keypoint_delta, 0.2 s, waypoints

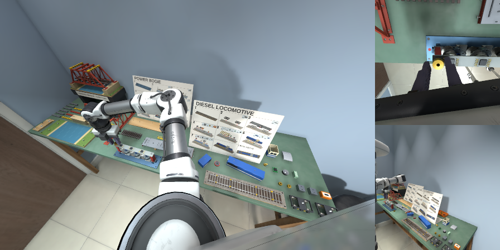R -400 574 401, 0 100 0, 100 0 -4, 29. Base. Camera 674, 0 73 68, 100 0 0

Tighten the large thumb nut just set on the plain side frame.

R500500500506500475494500525 B500500500
